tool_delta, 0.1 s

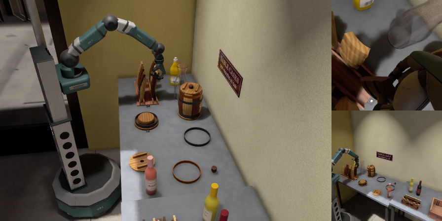R -74 974 1748, -59 80 -11, 79 60 15, 10, tips 18 28 108, 18 60 107, 6 45 67. Base. Camera 1169, 0 58 81, 100 -1 0

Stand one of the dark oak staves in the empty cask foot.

R478483495500495494490t499504497i501494497m500500498 B500500500
